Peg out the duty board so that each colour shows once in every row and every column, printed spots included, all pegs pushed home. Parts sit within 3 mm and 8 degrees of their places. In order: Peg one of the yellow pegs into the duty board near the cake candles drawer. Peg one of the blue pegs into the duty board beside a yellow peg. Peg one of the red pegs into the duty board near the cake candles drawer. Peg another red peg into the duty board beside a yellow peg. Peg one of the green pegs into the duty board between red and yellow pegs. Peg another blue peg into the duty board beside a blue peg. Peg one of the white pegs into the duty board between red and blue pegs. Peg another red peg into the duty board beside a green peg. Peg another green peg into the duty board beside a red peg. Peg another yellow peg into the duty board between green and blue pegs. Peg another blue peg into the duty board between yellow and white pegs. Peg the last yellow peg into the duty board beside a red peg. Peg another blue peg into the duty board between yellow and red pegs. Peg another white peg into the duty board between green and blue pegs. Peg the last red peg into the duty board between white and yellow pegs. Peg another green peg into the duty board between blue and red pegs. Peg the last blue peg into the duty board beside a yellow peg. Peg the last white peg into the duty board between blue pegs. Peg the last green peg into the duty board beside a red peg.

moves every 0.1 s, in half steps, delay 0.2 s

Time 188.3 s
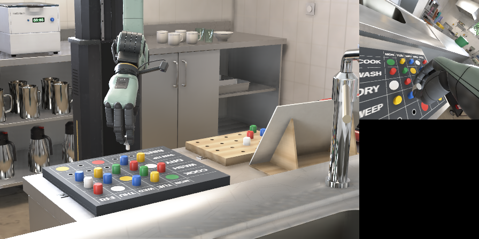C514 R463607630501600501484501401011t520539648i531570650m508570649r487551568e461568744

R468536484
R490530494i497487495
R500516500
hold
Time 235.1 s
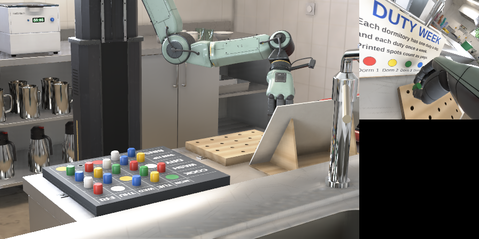C514 R578608691500600500483500401012t520540648i531572650m508571649r487550570e495562748

R400498457t502520493m500492496
R401502458
R403500458
R402500456
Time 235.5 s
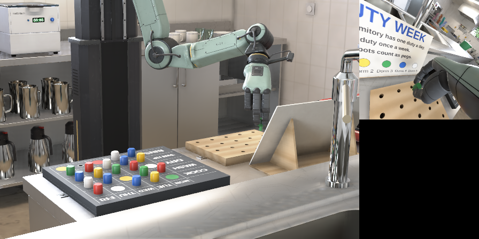C514 R556605682500600500483500401011t519541648i531572650m508571649r487551568e480567750

R402502456
R402500456
R403500458
R403500458
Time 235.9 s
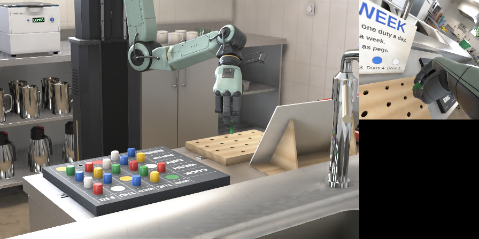C514 R534605672500600501484501401011t519541648i531572650m508571649r487551567e468569754

R403500458
R403500458
R400502457
R402500456
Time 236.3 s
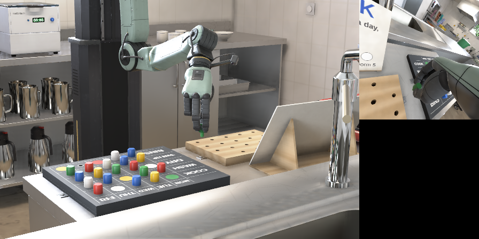C514 R512605662500600501484501401011t519541648i531572650m508571649r487551567e461569759

R403500458
R403500458
R402500456
R402500456
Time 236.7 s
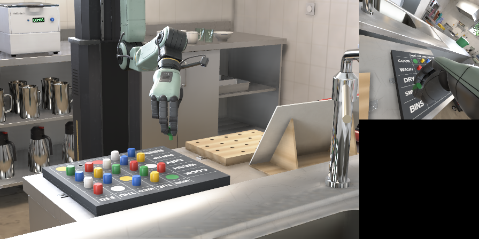C514 R490605653501600501484501401011t519541648i531572650m508571649r487551567e460569761

R402500456
R402500456
R402498456
R402502456
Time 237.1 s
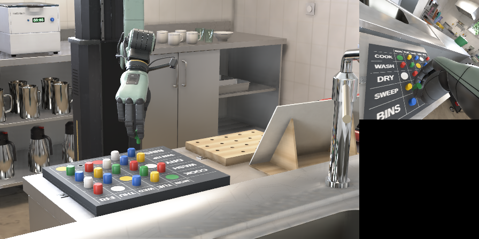C514 R468605643501600500484500401011t519541648i531572650m508571649r487551567e461569756

R403504455
R411512460
R422528466
R447536476
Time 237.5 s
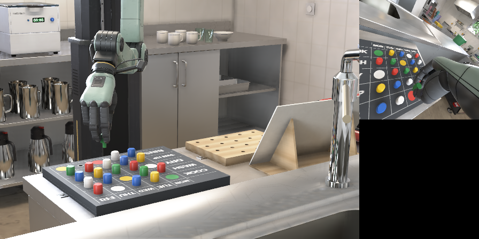C514 R446606633501600500484500401011t519541648i531572650m508571649r487551567e458568746

R475536490
R494526496t504519493i498487495
hold
Rt503516495i498488496m500493497
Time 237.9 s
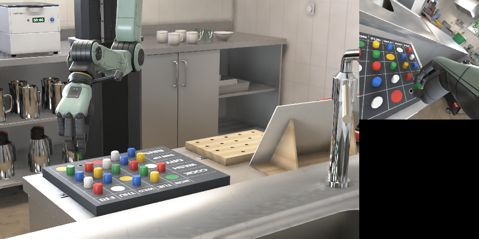C514 R436614629500600500483500401011t519541648i531572650m508571649r487551567e456568743

Rt503513496i498491497m500496498r500501500
hold
R501502502
R501506502497500499500m500495498
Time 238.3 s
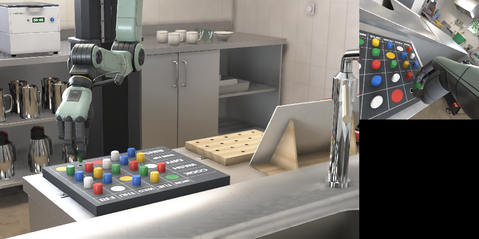C514 R436614629500600500483500401012t520540648i532572650m508571649r487552567e456568743

R501512502
R500518500
R500514500
R500506500
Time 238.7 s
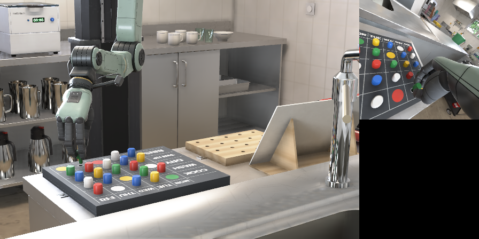C514 R436616630500600499483499401012t520540648i531572650m508571649r487552567e456568744

hold
hold
R500508500
R500518500
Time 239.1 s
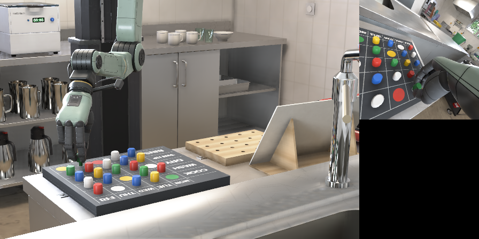C514 R436618629500600499483499401012t520540648i531572650m508571649r487552567e456568744

R500518500
R500514500t502510498i498492498m500496499
Rt501503499i499497499m500499499
R503500501t500501500i500501500m500501500
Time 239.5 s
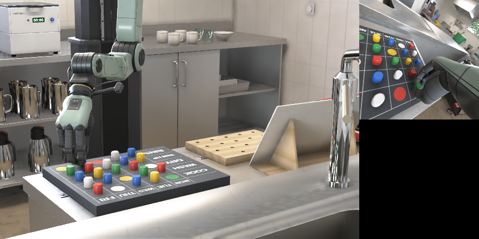C514 R436621629500600499483499401012t520540648i531572650m508571649r487552567e456568744

Rt500500499i500501500m500501500
R500498500i500501500m500501500
R500492500t500499500i500501500m500502500
R500484500t500497500i500503500m500504500
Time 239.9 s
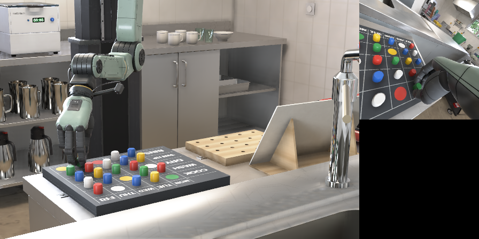C514 R436621629500600499483499401015t519538648i532573650m508572649r487552567e457568744

R500472500t500493500i500508499m500508500r500498503
R500460500i499507500m500507501r500497507
R503442501t500496501i499504500m500504501r500497508
R510428502t500498501i499502500m500502501r500499507
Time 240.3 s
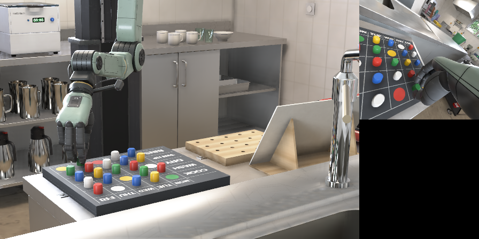C514 R436616629500600499483499401025t519534648i532579650m508578649r487551569e456568744

R524414509t500495501i500504500m500504500r500499505
R538410515t501492500i500508500m500508500
R557426522t501490500i500510500m500510500r500500502
R575450528t500489500i500511500m500511500
